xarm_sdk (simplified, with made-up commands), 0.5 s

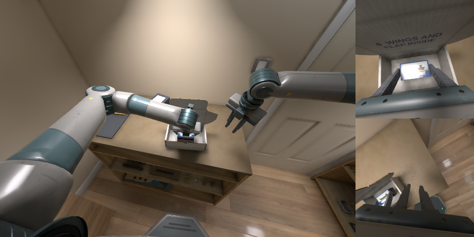R 532 -212 188, 19 1 -98, -70 -70 -14, 30. L 575 1 63, 45 0 -89, -1 -100 0, 98. Base. Camera 138 7 618, 71 7 -71, 10 -100 0
right.set_servo_cartesian([532.1, -212.0, 188.0, -171.7, -7.4, -45.7])
right.set_gripper_position(200)
left.set_servo_cartesian([575.0, 0.7, 63.1, -179.9, -26.7, -0.4])
left.set_gripper_position(650)
base.move(0.0, 0.0, 0.0)

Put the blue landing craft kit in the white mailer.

right.set_servo_cartesian([531.9, -212.2, 188.0, -171.8, -7.5, -45.7])
left.set_servo_cartesian([574.1, 0.7, 51.7, -180.0, -26.8, -0.4])
left.set_gripper_position(769)
